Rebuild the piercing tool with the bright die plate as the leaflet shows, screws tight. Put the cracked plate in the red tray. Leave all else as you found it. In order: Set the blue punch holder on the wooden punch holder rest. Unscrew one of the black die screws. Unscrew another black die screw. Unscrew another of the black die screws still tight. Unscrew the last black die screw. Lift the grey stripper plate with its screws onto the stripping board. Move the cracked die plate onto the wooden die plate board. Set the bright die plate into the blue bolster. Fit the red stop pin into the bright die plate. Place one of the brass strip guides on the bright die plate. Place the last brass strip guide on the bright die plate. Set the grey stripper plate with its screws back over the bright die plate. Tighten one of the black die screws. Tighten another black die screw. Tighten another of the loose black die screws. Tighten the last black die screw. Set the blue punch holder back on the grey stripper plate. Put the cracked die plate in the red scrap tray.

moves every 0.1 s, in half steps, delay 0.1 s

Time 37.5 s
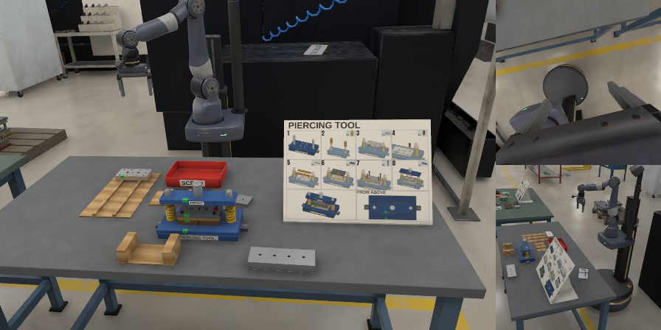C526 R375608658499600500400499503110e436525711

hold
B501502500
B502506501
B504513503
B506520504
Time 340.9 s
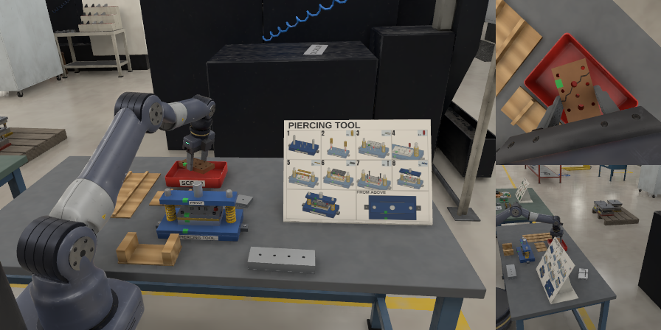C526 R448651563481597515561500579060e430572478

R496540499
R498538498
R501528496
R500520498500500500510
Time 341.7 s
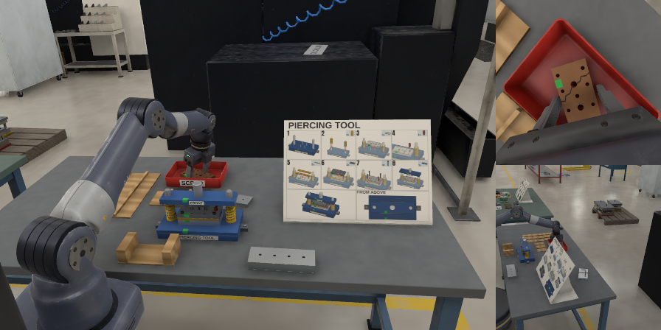C526 R447661563481597516562499579070e430576480

hold
R500482498
R500462498
R500448498
R499444496
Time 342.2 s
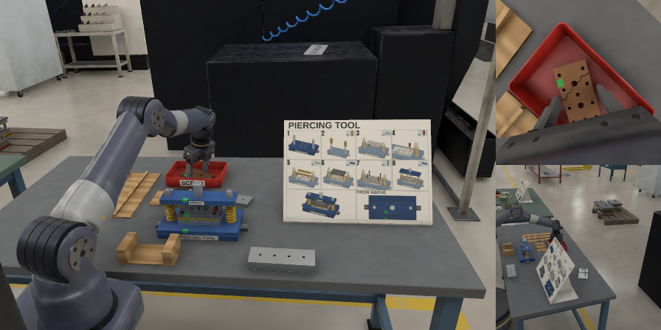C526 R448656563481597516562499579070e430574479

R498434490
R495426479
R488426456
R481436435
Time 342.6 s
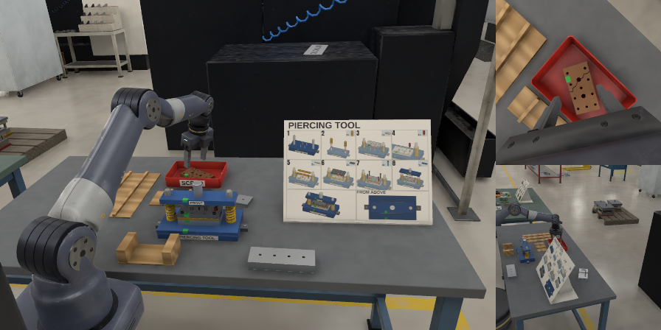C526 R447642560481597516562499579070e428563473

R477444424
R475450420
R478452418
R479456422
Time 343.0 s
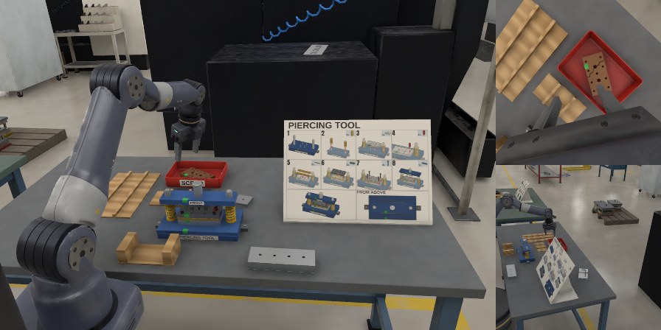C526 R441631544481597516562499579070e423546458

R483466439
R488476458
R495488479
hold
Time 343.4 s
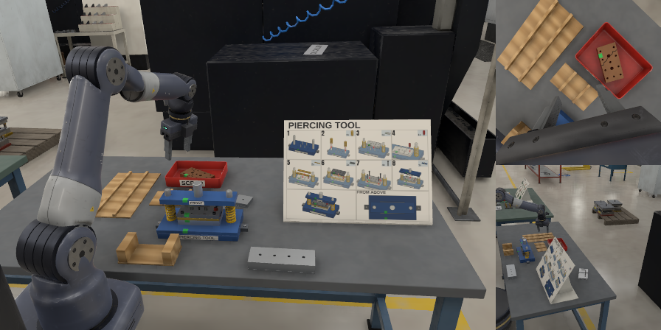C526 R438624532481597516562499579070e420539449

hold
hold
hold
hold
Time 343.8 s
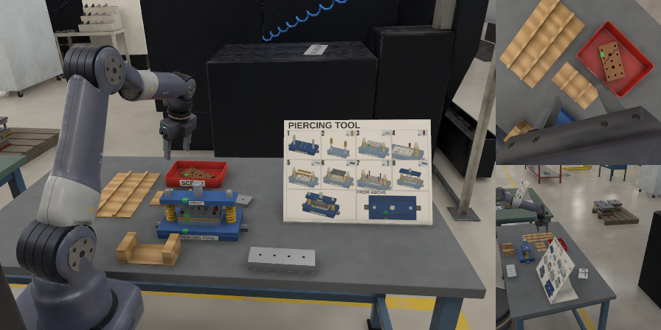C526 R438624532481597515562499579070e420540449

hold
hold
hold
hold
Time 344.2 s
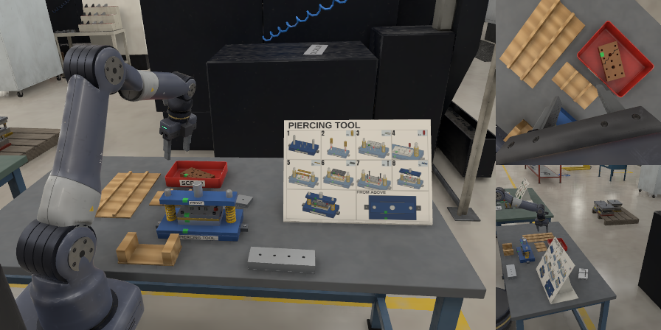C526 R438624532481597515562499579070e420540450

hold
hold
hold
hold
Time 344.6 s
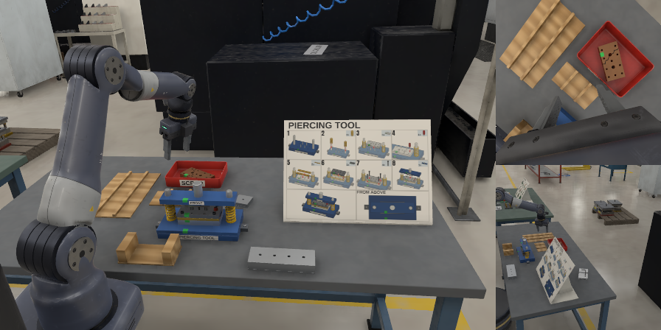C526 R438624532481597515562499579070e420540450

done
